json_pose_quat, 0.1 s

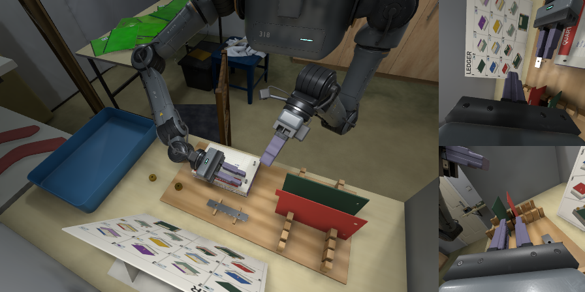R 500 8 135, 4 100 -6, 96 -5 -26, 19. L 495 78 259, 72 -25 -65, -67 0 -74, 0. Base. Camera 817 141 704, -55 -33 -77, -43 90 -7
{"right": {"position": [0.500, 0.008, 0.135], "rotation": [0.537, -0.587, -0.429, -0.427], "gripper": 0.019}, "left": {"position": [0.495, 0.078, 0.259], "rotation": [0.204, -0.604, 0.678, -0.365], "gripper": 0.000}, "base": [0.000, 0.000, 0.000]}

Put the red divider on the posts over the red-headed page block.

{"right": {"position": [0.503, 0.038, 0.132], "rotation": [0.521, -0.544, -0.467, -0.464]}}
